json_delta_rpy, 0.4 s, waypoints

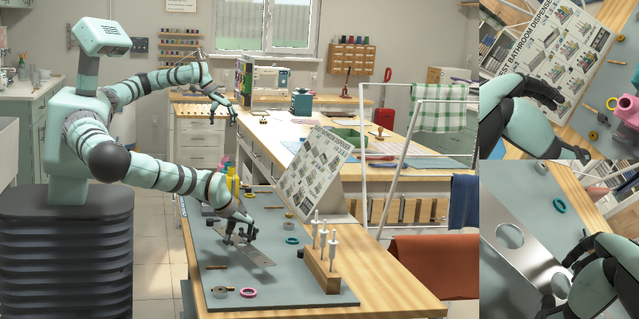R 465 -371 55, 0 0 -100, 96 29 0, 26, tips 14 14 91, 13 66 91, 5 38 53. L 497 257 275, 0 0 -100, -94 34 0, 61, tips 13 -3 105, 20 -76 106, 6 -76 105. Base. Camera 198 -1735 631, 18 95 -24, 98 -17 5

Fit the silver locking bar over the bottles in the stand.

{"right": {"position": {"x": 11.0, "y": 126.2, "z": 60.0}, "rotation": {"roll": 0.4, "pitch": -0.4, "yaw": -4.3}, "grip": 0.13, "thumb": {"thumb_x": 0.5, "thumb_y": 11.9, "thumb_z": -3.0}, "index": {"index_x": 2.2, "index_y": -11.5, "index_z": -2.9}, "middle": {"middle_x": 0.0, "middle_y": 0.0, "middle_z": -0.1}}, "left": {"position": {"x": 0.1, "y": 0.2, "z": -0.2}, "rotation": {"roll": -0.1, "pitch": 0.0, "yaw": 0.1}, "grip": 0.76, "thumb": {"thumb_x": 0.1, "thumb_y": -0.1, "thumb_z": 0.0}, "index": {"index_x": -0.1, "index_y": -0.8, "index_z": 0.0}, "middle": {"middle_x": 0.0, "middle_y": -0.1, "middle_z": 0.0}}}
